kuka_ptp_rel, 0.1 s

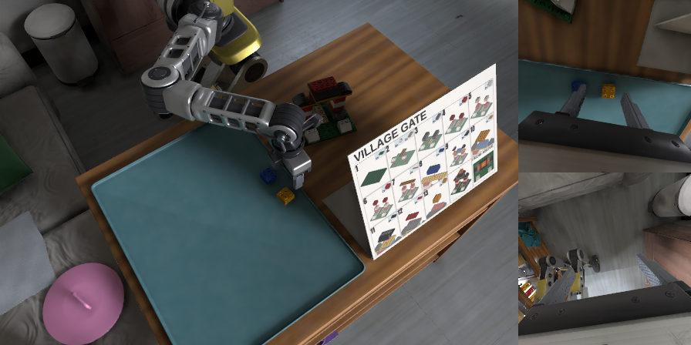R joints 43 97 -22 128 -73 103 -144, 281 -370 887, 0 0 -100, 0 -100 0, 110. L joints 106 39 77 86 75 92 49, 93 667 870, -6 0 -100, 8 100 0, 62. Torso joints 239. Base. Camera 408 1064 1735, -25 -44 -86, -83 56 -4

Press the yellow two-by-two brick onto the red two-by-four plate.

R: PTP_REL {A1 0.01, A2 0.06, A3 -0.04, A4 0.00, A5 0.02, A6 -0.06, A7 -0.04}
L: PTP_REL {A1 -0.38, A2 0.37, A3 1.10, A4 -1.07, A5 0.88, A6 -0.31, A7 4.27}
